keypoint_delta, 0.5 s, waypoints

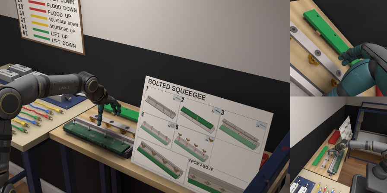R -150 713 1237, 0 100 0, 60 0 80, 81, tips 13 -10 103, 18 87 105, 4 84 106. Base. Camera 784, -1 45 89, 100 2 0

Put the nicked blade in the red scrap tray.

R485500475513500518487500482t500515501i500486500m500491500 B500500500
